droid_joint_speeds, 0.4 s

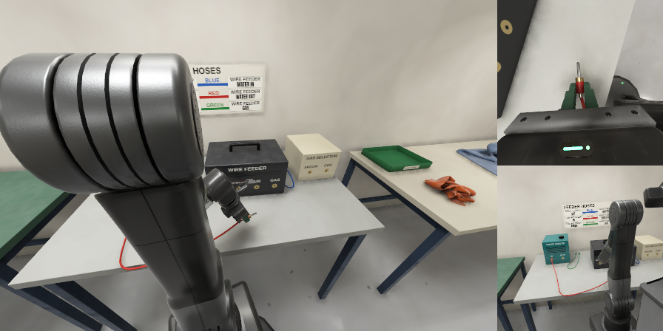R joints 10 8 128 -37 42 101, 308 -187 80, 5 -41 -91, -99 -11 0, 15. Torso joints 398. Base. Camera -88 -35 600, 77 -32 -55, -39 -92 0

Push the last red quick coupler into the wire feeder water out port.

[-0.03, -0.06, -0.03, 0.06, 0.08, -0.05, 1.00, 0.000, 0.000, 0.000, 0.000]
